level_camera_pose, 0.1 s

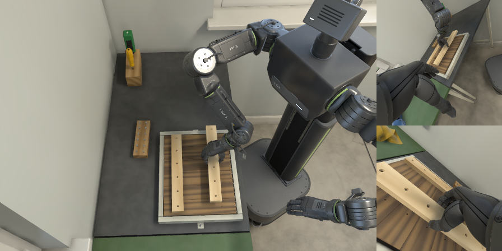R 97 1125 557, 0 100 -8, -100 -1 -2, 39, tips 12 14 105, 18 65 105, 3 65 105, -11 65 102, -23 61 92. L 370 976 306, 0 100 0, 88 0 -47, 81, tips 13 10 103, 18 -89 104, 3 -90 105, -11 -90 102, -24 -88 86. Base. Camera 1993, 0 84 54, 100 0 0
R524781389500600492400499498039t500500500i500500500m500500500r500500500l500500500 L593744326500600500588500453081t500500500i500500500m500500500r500500500l500500500 B500500500

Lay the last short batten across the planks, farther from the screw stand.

R529786383500600491400500497024t500524494i500486497m500492497r500497500 L592744327
